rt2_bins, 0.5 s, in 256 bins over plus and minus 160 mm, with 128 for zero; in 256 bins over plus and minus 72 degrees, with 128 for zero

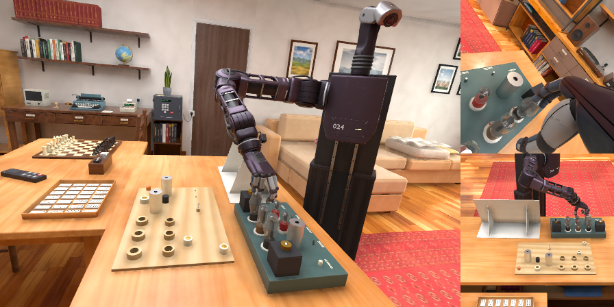R 476 -173 971, -1 2 -100, 47 88 1, 55, tips 12 5 104, 20 73 105, 5 73 105, -9 34 56, -18 33 49. Base. Camera 1074 27 1259, -85 -44 -28, -48 88 8

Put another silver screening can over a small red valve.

0 136 34 116 127 128 93 81 128 128 128 128 128 128 128 128 128 128 128 128 128 128 129 128 128 128
